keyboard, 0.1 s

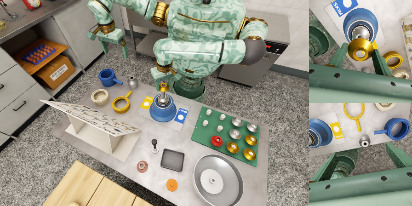R -209 434 607, 1 100 1, -90 1 43, 110. L 26 534 470, 0 100 0, -92 0 -39, 55. Base. Camera 758, -3 82 57, 100 4 0

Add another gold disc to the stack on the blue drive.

L> a1 f10 x9
